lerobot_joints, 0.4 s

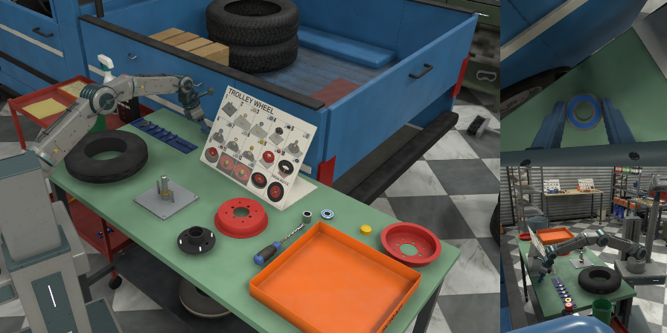R joints 66 59 -12 48 -2 55 -148, 261 -736 922, -9 -37 -93, -97 22 1, 40. Torso joints 473. Base. Camera -1312 23 1939, 70 -43 -57, -52 -85 1
{"j1.pos": 66.5, "j2.pos": 58.7, "j3.pos": -12.3, "j4.pos": 48.0, "j5.pos": -1.6, "j6.pos": 54.8, "j7.pos": -147.6, "grip.pos": 37, "t1.pos": 473.3, "forward.pos": 0.0, "left.pos": 0.0, "turn_left.pos": 0.0}

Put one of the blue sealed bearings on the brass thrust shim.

{"j1.pos": 64.2, "j2.pos": 42.9, "j3.pos": -16.9, "j4.pos": 68.2, "j5.pos": -3.0, "j6.pos": 53.0, "j7.pos": -139.2, "grip.pos": 33, "t1.pos": 473.3, "forward.pos": -0.1, "left.pos": 0.0, "turn_left.pos": 0.0}
